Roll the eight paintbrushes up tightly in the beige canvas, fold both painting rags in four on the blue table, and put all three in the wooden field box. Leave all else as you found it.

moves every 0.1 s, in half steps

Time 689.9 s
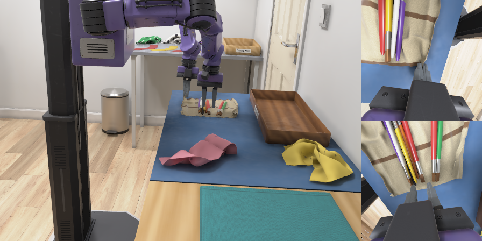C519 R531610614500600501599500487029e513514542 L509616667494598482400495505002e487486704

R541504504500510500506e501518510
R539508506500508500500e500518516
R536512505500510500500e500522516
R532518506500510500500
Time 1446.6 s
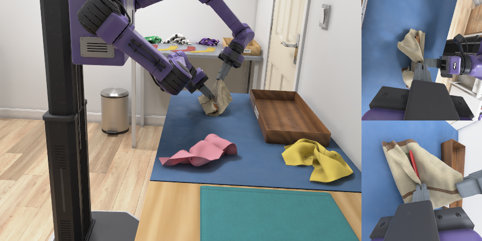C519 R536608642569570518570429503002e496566548 L542590643456583464412452497003e505492639

Re514482501 L494494500
hold
L499498498
hold
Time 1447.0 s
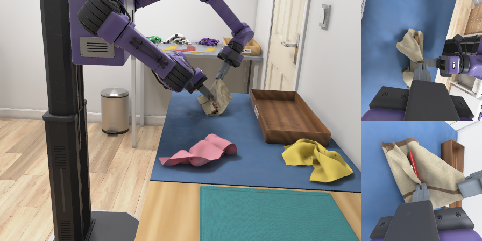C519 R535608642570569518570428503002e498564548 L542589643456583464412452497003e504491639

hold
hold
hold
hold
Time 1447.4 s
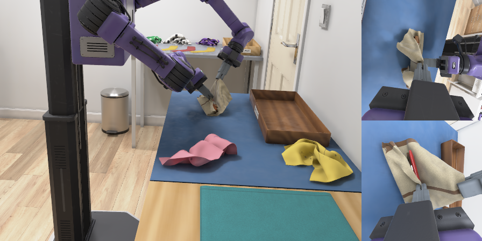C519 R535608642570569518570428503002e498564548 L542589643456583464412452497003e504491639

hold
hold
hold
hold
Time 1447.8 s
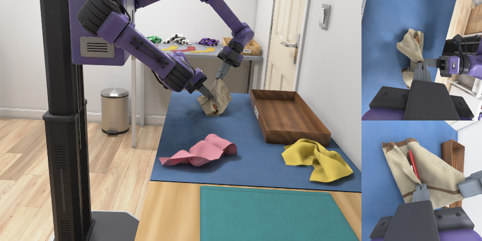C519 R535608642570569518570428503002e498564548 L542589643456583464412452497003e504491639

hold
R503498500
R503496500 L503500500
R506494500
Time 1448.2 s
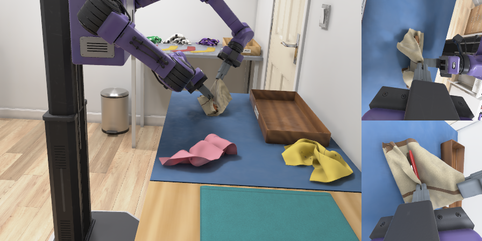C519 R536608642570569518570428503002e498563548 L542589643456583464412452497003e504491639

R506492500 L506500500
R506492500
R506492500 L504502499
R506492500 L503502500
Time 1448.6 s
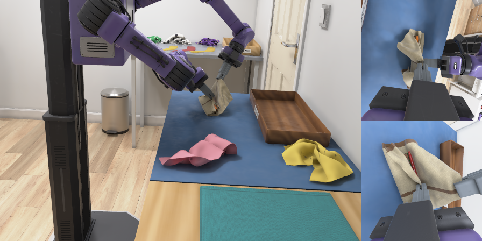C519 R537607642570569518570428504002e498563548 L542589643456582464412452497003e505492640

R506492500 L504502499
R506492500 L504500502
R504492499 L503500500
L503500500
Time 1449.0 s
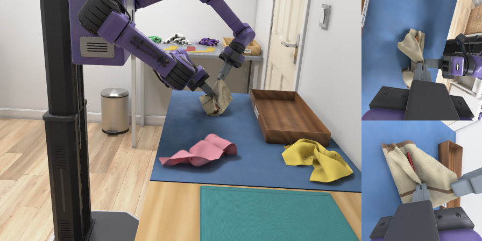C519 R537606642570569518570428503002e499562549 L543590643456582464412452497003e505492640

R502496499
hold
hold
hold
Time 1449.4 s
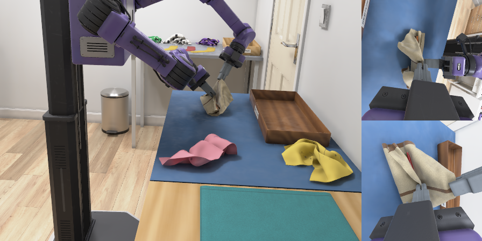C519 R538605642570569518570428503002e499562548 L543590643456582464412452497003e505493640

hold
hold
R500500500
hold
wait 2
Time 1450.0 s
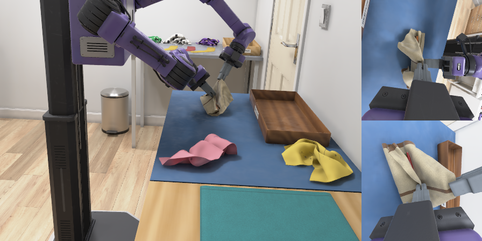C519 R538605642570569518570428503002e499562548 L543590643456582464412452497003e505493640

R500502500 L497496500
R499504498 L494494500
R497506500 L492492499
R497506500 L489492499
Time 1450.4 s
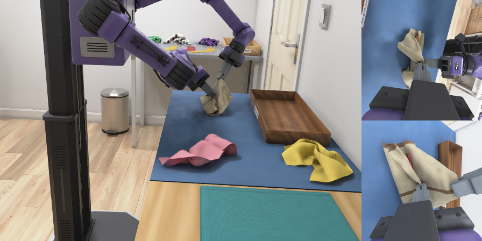C519 R538606642570569518570428503002e499562548 L543589643456583464412452497003e505492640

R497506500 L490492501
R497504500500500500510 L492492499
R498504501500500500507 L494494500
hold
